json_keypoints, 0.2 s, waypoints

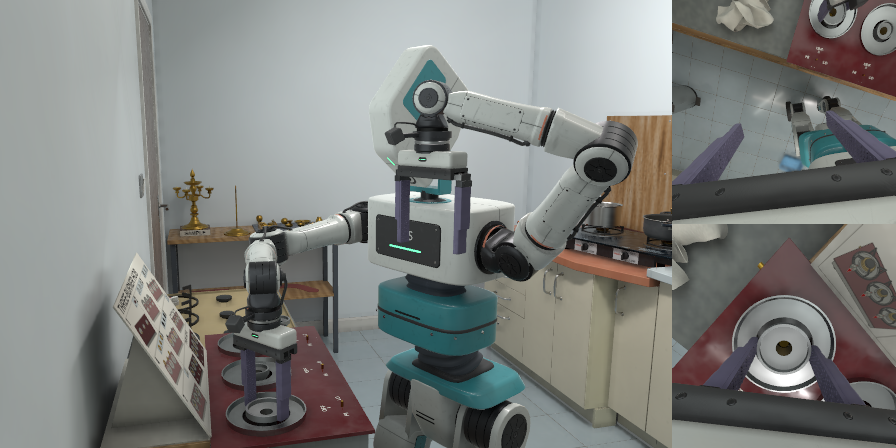R 529 4 88, 0 0 -100, 21 -98 0, 79. L 286 200 415, 0 1 -100, 0 -100 -1, 128. Base. Camera 1086 923 638, -61 -77 -18, -78 62 -1
{"right": {"points": [528.7, 4.0, 208.1, 518.1, 52.3, 88.0, 539.0, -44.7, 88.2]}, "left": {"points": [285.9, 199.2, 535.4, 286.4, 126.0, 414.9, 286.2, 274.0, 415.9]}, "base": [0.0, 0.0, 0.000]}

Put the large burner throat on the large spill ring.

{"right": {"points": [528.7, 4.1, 207.1, 516.2, 61.5, 87.0, 541.0, -54.0, 87.2]}, "left": {"points": [285.9, 199.2, 535.3, 286.3, 126.0, 414.8, 286.2, 274.0, 415.9]}}
